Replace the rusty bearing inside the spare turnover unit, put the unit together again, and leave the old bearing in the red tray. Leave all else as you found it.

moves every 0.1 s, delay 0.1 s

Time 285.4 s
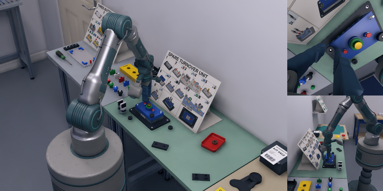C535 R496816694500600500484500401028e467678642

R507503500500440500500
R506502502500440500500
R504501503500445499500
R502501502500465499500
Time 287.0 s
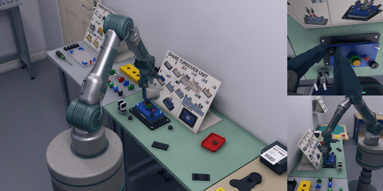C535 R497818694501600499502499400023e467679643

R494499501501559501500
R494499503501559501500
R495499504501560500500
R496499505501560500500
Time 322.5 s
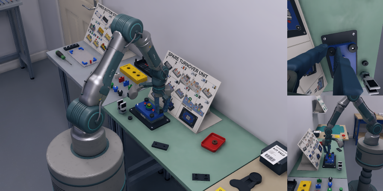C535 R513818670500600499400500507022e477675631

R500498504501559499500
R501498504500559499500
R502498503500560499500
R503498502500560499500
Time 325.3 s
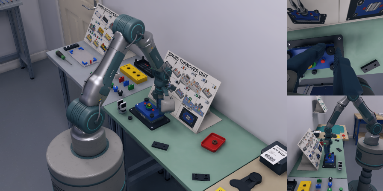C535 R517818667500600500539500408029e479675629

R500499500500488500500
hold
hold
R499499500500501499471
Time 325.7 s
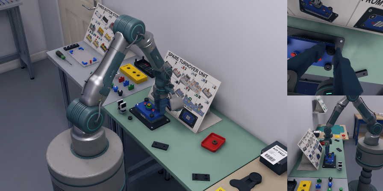C535 R517818667500600500549500413029e479675629

R498499501500504500500
R496499500500525500500
R494499500500548500500
R493499500501558499500
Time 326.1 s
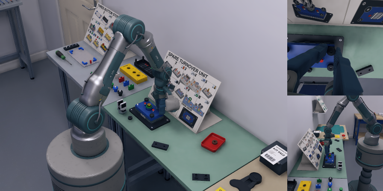C535 R516818667500600499515499401023e479675629

R493499501501560500500
R493499502501561500500
R494499503501560500500
R495499504501559500500
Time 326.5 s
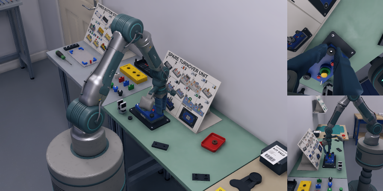C535 R514818668501600499432500427023e477674630

R496499504501559500500
R497499505501560500500
R498499505501560500500
R499499504501559499500
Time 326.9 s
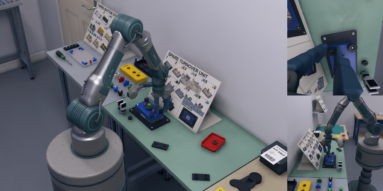C535 R513818670499600499400499508023e477675631

R500499504501559499500
R501499503500560499500
R502499502500560498500
R503499501500560498500
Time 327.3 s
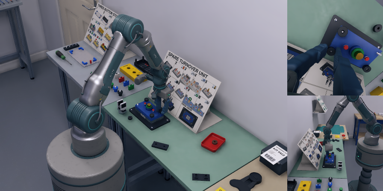C535 R515818673499600500443499582023e478676631

R503499500500556499500
R501499499499535499500
R498499499499512499500
hold
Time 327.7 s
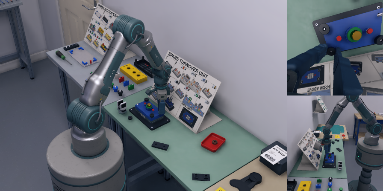C535 R516818673500600501493499600023e478676631

hold
R497499500499500500510
R496499500499496500506
R494498500499475500500
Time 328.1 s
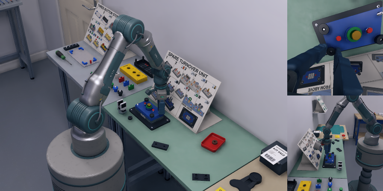C535 R515818673500600500492500600032e478676632

R494496499500452500500
R494494497500441500500
R494494495500440501500
R495495494500441501500
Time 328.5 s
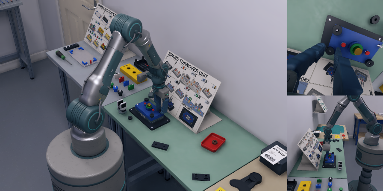C535 R513817672500600500423500564029e476674631

R496495493500441501500
R498497492500440500500
R499498491500440500500
R501499492500440500500
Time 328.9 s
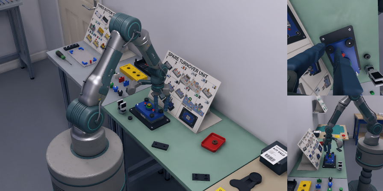C535 R512816669500600501402500480029e475673629

R503499493499441500500
R504501493499441500500
R505502495500440500500
R506503496500440500500
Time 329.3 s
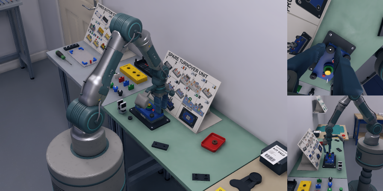C535 R514816667500600500455500411029e477673628

R507503498500441500500
R506503500500441500500
R506502502500444499500
R503500501500465499500
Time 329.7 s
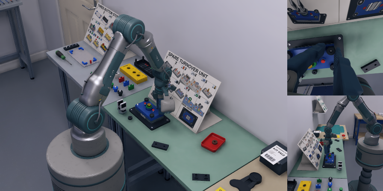C535 R517818667500600500539500408029e479675629

R500499500500488499500
hold
hold
R499499500500500500471
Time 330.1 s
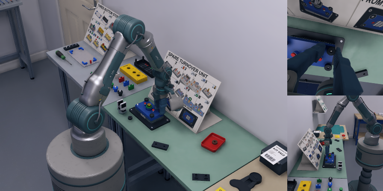C535 R517818667500600500549500413029e479675629

R499499500500504500500
R496499500500525500500
R494499499500548500500
R493499500500558500500
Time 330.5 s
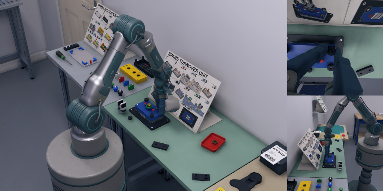C535 R516818667500600499515499401022e479675629

R493499500501560500500
R494499501501560500500
R494499502501560500500
R495499503501560500500
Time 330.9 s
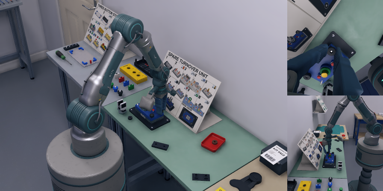C535 R514818668500600499432500427022e477674630

R495499504501559500500
R497499504501559500500
R498499504501560500500
R499499504501560499500
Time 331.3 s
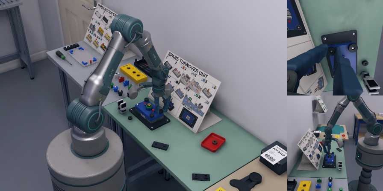C535 R513818670500600500400500507022e477675631

R500499504500560499500
R501499503500560499500
R501499503500560499500
R502499502500560499500
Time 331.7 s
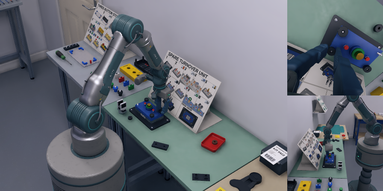C535 R515818672499600500443500582022e478676631

R502499501500555499500
R500499500500535499500
hold
hold
